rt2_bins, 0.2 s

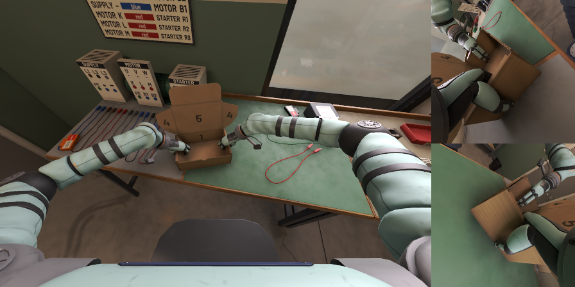R 491 -50 868, 24 5 -97, -19 98 0, 3, tips 12 32 103, 17 48 104, 3 48 103. L 452 160 875, 19 9 -98, -20 98 5, 20, tips 13 -25 103, 17 -57 104, 3 -58 104. Base. Head 0 50. Camera 99 1 1431, 59 0 -81, 0 -100 0

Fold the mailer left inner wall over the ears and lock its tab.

0 128 128 128 128 128 128 255 128 128 128 128 128 128 128 128 128 128 130 128 125 126 126 255 128 126 127 128 130 127 129 130 127 128 128 128 128 128
